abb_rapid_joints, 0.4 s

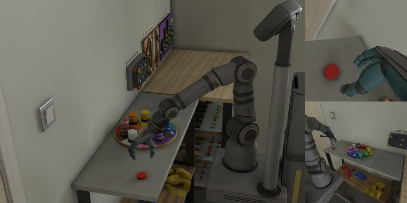R joints -39 -3 -8 121 -14 26 19, 416 216 80, 0 0 -100, 92 38 0, 53, tips 13 6 105, 18 72 105, 3 72 105. Torso joints 447. Base. Camera -4 1459 952, 26 -86 -44, -96 -27 -4
MoveAbsJ [-39.4,-3.5,-7.5,121.0,-13.5,26.5,19.3], vmax, fine, tool0;
g_MoveTo 53.2;
Set_thumb [12.9,6.4,104.6];
Set_index [17.9,72.4,105.4];
Set_middle [3.4,72.0,105.3];
Set_torso [447.4];
Set_base [0.0,0.0,0.0];

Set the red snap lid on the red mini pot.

MoveAbsJ [-40.6,2.5,-6.0,120.9,-14.8,20.5,21.3], vmax, fine, tool0;
g_MoveTo 53.5;
Set_thumb [12.6,5.9,104.5];
Set_index [17.6,72.6,105.4];
Set_middle [3.5,72.7,105.4];
Set_base [0.1,-0.1,0.0];
